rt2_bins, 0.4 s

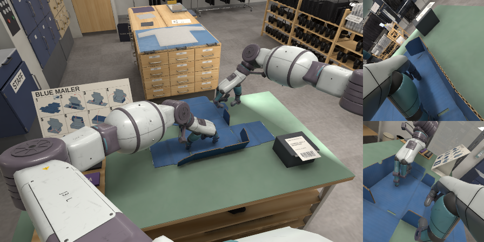R 884 -116 911, -4 3 -100, -6 100 3, 20, tips 24 30 134, 25 85 135, 9 55 93. L 745 42 841, 22 1 -98, -6 100 0, 69, tips 19 4 153, 19 -117 154, 9 -55 93. Base. Camera 89 253 1535, 76 -14 -64, -21 -98 -3

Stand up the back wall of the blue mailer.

0 122 128 130 137 130 128 250 129 136 124 130 116 123 128 127 125 130 126 142 127 125 129 110 129 127 129 130 127 128 128 128 128 128 128 128
